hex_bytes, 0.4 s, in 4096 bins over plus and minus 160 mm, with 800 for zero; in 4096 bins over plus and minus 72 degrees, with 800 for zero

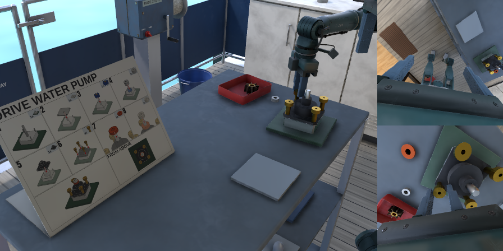R 364 546 1098, -1 100 -1, 13 -1 -99, 31. L 335 242 614, 0 100 0, -9 0 100, 110. Base. Camera 1510, 0 53 85, 100 -1 0

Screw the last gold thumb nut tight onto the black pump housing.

7FF7FA7FF8047FE89EDBC800800800800800800000800800800
